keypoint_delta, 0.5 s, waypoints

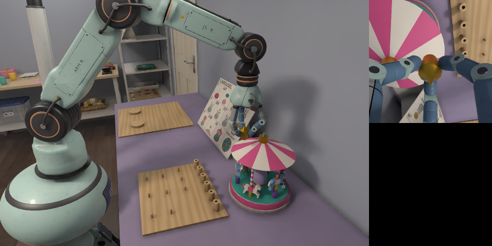R 168 345 663, -1 100 -1, -88 0 48, 25, tips 0 -21 146, 17 10 146, -18 10 146. Base. Camera 616, -2 42 91, 100 5 0

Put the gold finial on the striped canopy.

R570470523489499515509499485t500505498i492496497m508496497
